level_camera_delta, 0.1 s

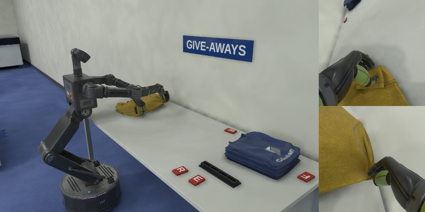R 23 766 2260, 29 94 16, 7 -19 98, 0, tips 14 55 118, 21 55 125, 2 56 126, -12 50 121, -28 51 110. L -202 803 2070, -7 100 4, -80 -8 59, 34, tips 15 -22 124, 21 -72 126, 4 -72 125, -13 -72 122, -28 -73 109. Base. Camera 828, -1 34 94, 100 3 0

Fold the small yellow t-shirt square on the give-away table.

R500500500500500500500t507525482i498476488m503486493r499500501l500500500 L500509500500500500501t500500500m500500500r500501500l500501500 B500500500
